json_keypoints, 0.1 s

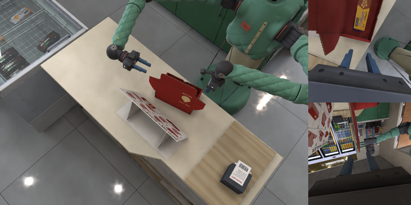R 854 -250 263, -26 97 0, -96 -26 -9, 40. L 675 62 212, 4 -12 -99, -96 -26 -1, 40. Base. Camera 1445 279 1499, -34 -26 -90, -69 72 5
{"right": {"points": [885.5, -366.2, 263.2, 883.1, -242.6, 265.8, 825.6, -258.0, 260.7]}, "left": {"points": [669.9, 76.7, 330.7, 646.1, 54.4, 211.4, 704.0, 70.3, 212.0]}, "base": [0.0, 0.0, 0.000]}

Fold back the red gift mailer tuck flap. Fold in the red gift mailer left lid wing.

{"right": {"points": [886.0, -366.1, 263.0, 883.5, -242.5, 265.7, 826.1, -258.0, 260.4]}, "left": {"points": [663.9, 123.7, 364.7, 642.7, 92.3, 246.9, 700.6, 108.2, 247.5]}, "base": [-0.1, 0.0, 0.000]}
